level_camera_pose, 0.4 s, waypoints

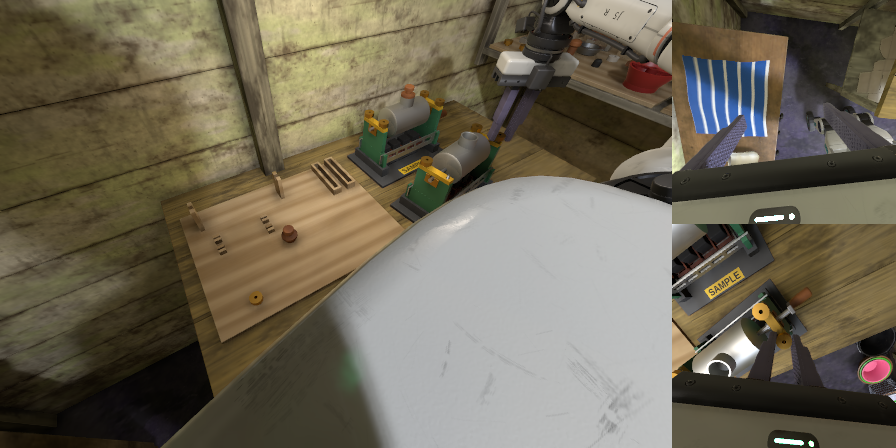R 385 364 578, 0 100 0, 100 0 -7, 25. L -561 232 -88, 0 100 0, 69 0 72, 128. Base. Head -46 50. Camera 528, 0 77 64, 100 0 0
R596591395500600500600500493025 L360558228500600500569500572128 B500500500 E500500

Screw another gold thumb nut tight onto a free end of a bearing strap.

R596591395500600500561500420020 E502500
